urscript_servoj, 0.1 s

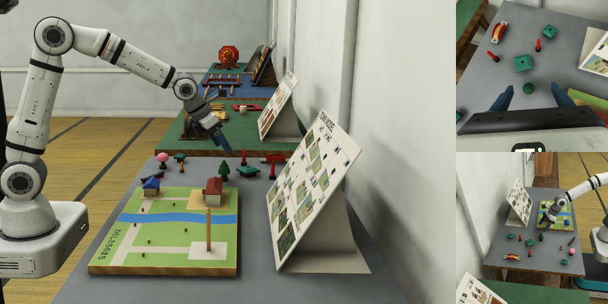R joints -17 12 107 8 29 -13, 611 182 122, 48 22 -85, 41 -91 0, 78. Torso joints 285. Base. Camera 673 -1194 495, -3 96 -28, 100 3 0
servoj([-0.2923, 0.2116, 1.8653, 0.1371, 0.5134, -0.2289])
rq_move(74)
set_torso([0.285])
set_base([0.000, 0.000, 0.0000])

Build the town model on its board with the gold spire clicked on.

servoj([-0.3130, 0.3263, 1.7315, 0.2227, 0.5089, -0.3626])
